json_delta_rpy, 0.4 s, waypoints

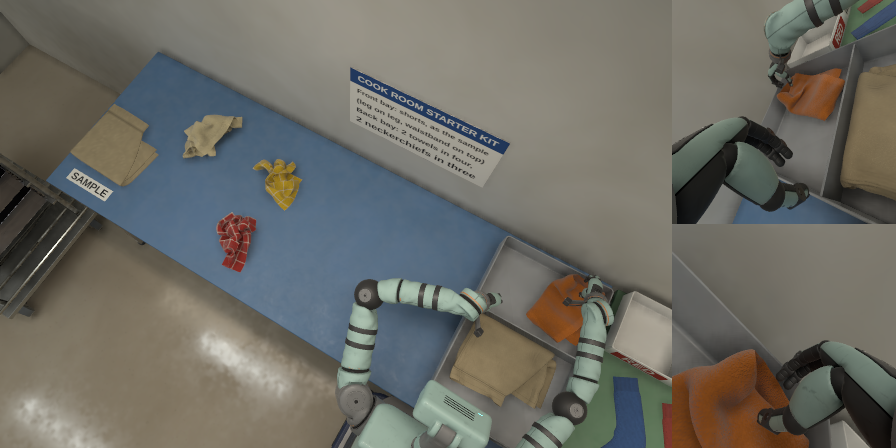R 839 -260 84, 18 1 -98, 98 0 17, 35, tips 13 15 105, 18 63 105, 3 63 105. L 577 15 203, 0 0 -100, -82 57 0, 31, tips 13 -17 104, 17 -61 105, 3 -61 105. Base. Camera 120 240 1707, 28 20 -94, 52 -86 -2

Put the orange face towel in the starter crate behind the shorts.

{"right": {"position": {"x": -17.2, "y": -3.1, "z": 48.5}, "rotation": {"roll": -0.1, "pitch": 0.5, "yaw": 0.2}, "grip": 0.43, "thumb": {"thumb_x": -0.1, "thumb_y": 0.4, "thumb_z": -0.2}, "index": {"index_x": -0.2, "index_y": 0.5, "index_z": 0.1}}, "left": {"thumb": {"thumb_x": 0.0, "thumb_y": 0.2, "thumb_z": 0.0}, "index": {"index_x": 0.0, "index_y": 0.1, "index_z": 0.0}}, "base": {"forward": 0.0, "left": -0.2, "turn_left": 0.0}}
